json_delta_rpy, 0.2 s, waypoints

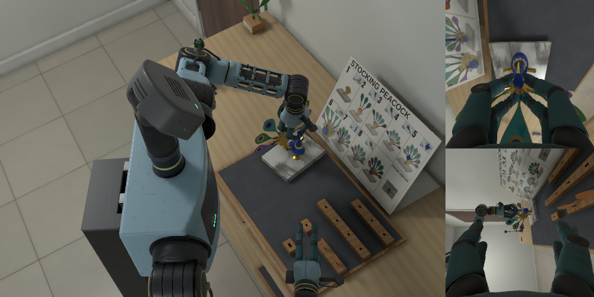R 327 61 216, 11 97 -20, 4 -21 -98, 112, tips 19 -66 131, 19 66 131, -19 66 131, -19 -66 131. L 306 496 155, -8 11 -99, -79 -61 -1, 5, tips 19 9 131, 19 -12 131, -19 -7 130, -19 8 131. Base. Camera 310 -729 1669, -12 61 -78, 99 2 -14

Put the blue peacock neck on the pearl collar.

{"right": {"position": {"x": 0.3, "y": 0.2, "z": -0.2}, "index": {"index_x": 0.0, "index_y": -0.1, "index_z": 0.0}, "middle": {"middle_x": 0.0, "middle_y": -0.1, "middle_z": 0.0}, "ring": {"ring_x": 0.0, "ring_y": 0.1, "ring_z": 0.0}}, "left": {"position": {"x": -0.1, "y": 0.5, "z": -6.6}, "rotation": {"roll": 0.1, "pitch": -0.1, "yaw": 0.0}, "grip": 0.00, "thumb": {"thumb_x": 0.0, "thumb_y": -6.0, "thumb_z": -2.0}, "index": {"index_x": 0.0, "index_y": 8.0, "index_z": -3.0}, "middle": {"middle_x": 0.0, "middle_y": 7.0, "middle_z": -2.0}, "ring": {"ring_x": 0.0, "ring_y": -6.6, "ring_z": -3.1}}}
